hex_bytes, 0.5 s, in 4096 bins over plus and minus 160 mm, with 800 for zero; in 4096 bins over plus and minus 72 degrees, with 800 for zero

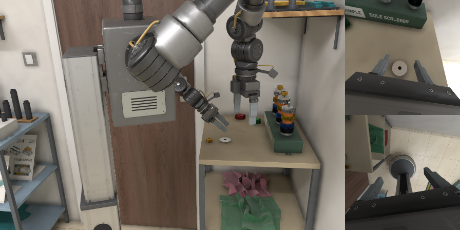R 218 372 975, 0 100 0, 20 0 -98, 110. L 226 594 1401, 72 67 -20, -27 0 -96, 65. Base. Camera 670, -1 35 94, 100 4 0

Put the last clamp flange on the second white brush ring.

8008008008008008000006CB80790980080080067D800800800
